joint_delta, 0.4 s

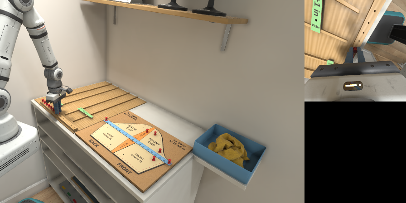R joints -2 23 141 0 16 82, 391 12 48, 0 0 -100, -98 -18 0, 12. Torso joints 516. Base. Camera -355 -787 665, 85 28 -45, 36 -93 10

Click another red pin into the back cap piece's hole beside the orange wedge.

R612459456500584388488
